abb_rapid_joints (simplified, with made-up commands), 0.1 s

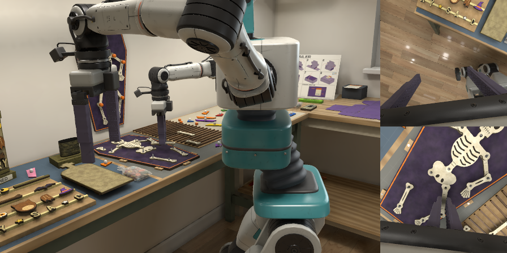R joints 72 60 -78 116 81 -91 50, 404 -267 45, 0 0 -100, 9 -100 0, 12. L joints -13 117 27 114 118 -90 34, 360 362 237, 0 0 -100, 0 -100 0, 128. Torso joints 324. Base. Camera 31 1057 478, 19 -95 -27, -98 -18 -4
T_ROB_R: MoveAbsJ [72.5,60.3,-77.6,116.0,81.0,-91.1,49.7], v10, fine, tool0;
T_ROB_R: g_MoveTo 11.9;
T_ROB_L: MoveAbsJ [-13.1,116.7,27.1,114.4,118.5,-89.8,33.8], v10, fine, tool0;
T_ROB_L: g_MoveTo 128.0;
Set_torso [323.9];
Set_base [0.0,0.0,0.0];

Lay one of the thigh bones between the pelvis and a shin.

T_ROB_R: MoveAbsJ [72.4,60.2,-77.7,115.9,80.8,-91.1,50.3], v20, fine, tool0;
T_ROB_R: g_MoveTo 7.0;
Set_base [0.1,0.0,0.0];
